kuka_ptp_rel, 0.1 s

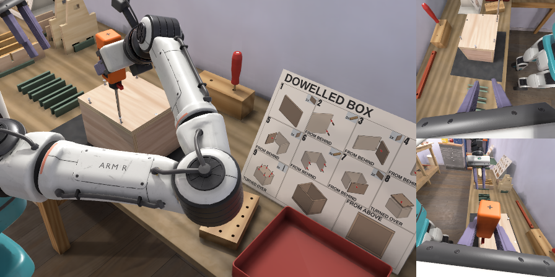R joints 98 75 -79 126 121 -54 -23, 403 -119 307, 25 76 -60, 95 -31 0, 42. L joints 126 57 -119 106 125 -67 -43, 451 190 231, 7 -43 -90, -99 -14 -1, 37. Torso joints 408. Base. Camera -192 -743 812, 65 40 -65, 54 -84 1

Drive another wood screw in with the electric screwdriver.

R: PTP_REL {A1 -0.26, A2 0.13, A3 -0.10, A4 0.10, A5 -0.11, A6 0.21, A7 -0.21}
R: GRIP(32.2)
